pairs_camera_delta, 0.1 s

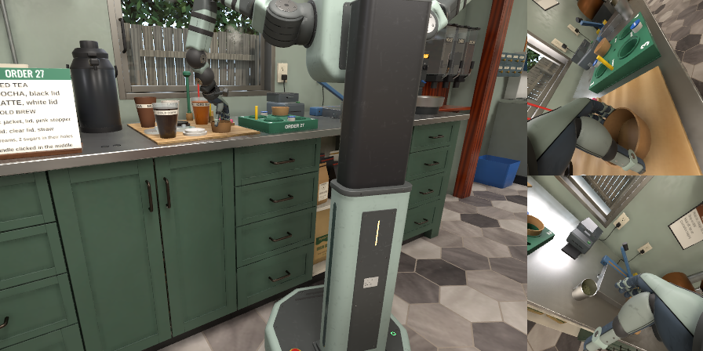R 474 -538 1356, -1 95 30, -24 -29 93, 81, tips 13 -10 103, 18 89 104, 3 90 105, -11 90 102. L -165 -211 1229, -1 95 31, -37 28 -89, 78, tips 13 7 104, 17 -85 105, 3 -83 105, -10 -80 102. Base. Camera 1131, 1 -95 -30

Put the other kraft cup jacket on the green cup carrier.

R: position x=+0 y=+0 z=+0 | L: position x=+2 y=-13 z=-5 grip=-15 thumb thumb_x=-1 thumb_y=-8 thumb_z=+2 index index_x=+0 index_y=+5 index_z=+1 middle middle_x=+0 middle_y=+4 middle_z=+1 | base forward=+0 left=+0 turn_left=+0.0
